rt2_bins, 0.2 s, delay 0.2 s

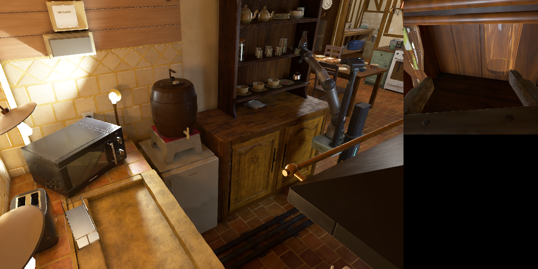R 624 16 584, 92 -32 21, 32 95 0, 110. Base. Camera -1173 2116 1062, 76 -44 -48, -50 -86 -1

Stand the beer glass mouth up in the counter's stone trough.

0 128 128 137 128 128 128 0 128 128 128
